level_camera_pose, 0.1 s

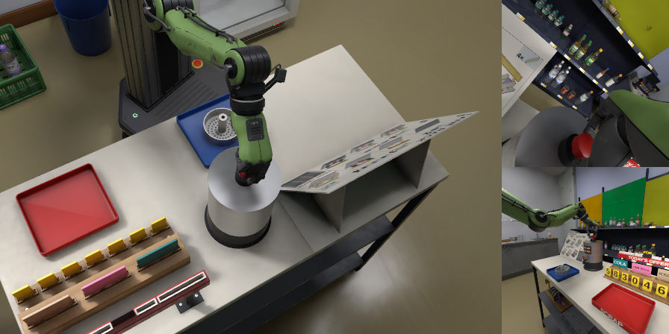R 76 945 504, -19 98 -8, 36 -1 -93, 22, tips 15 23 124, 15 74 125, 7 45 63, -11 43 56. Base. Camera 2058, 8 88 47, 100 -9 0
R519736376481598492536499407022t500500500i500500500m500500500r500500500 B500500500

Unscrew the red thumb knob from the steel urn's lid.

R519736376507600498495499400023t500498500i500499500m500499507r501497507
